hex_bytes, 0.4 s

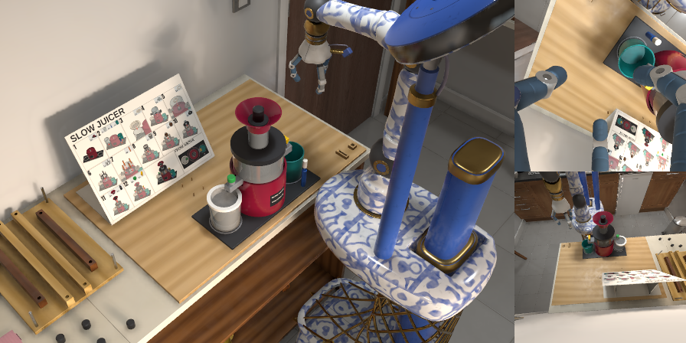R 167 1082 1432, 2 100 10, -66 9 -74, 74, tips 0 -45 146, 39 23 147, -39 22 147. Base. Camera 1433, 0 72 70, 100 0 0

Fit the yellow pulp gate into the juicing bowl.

done
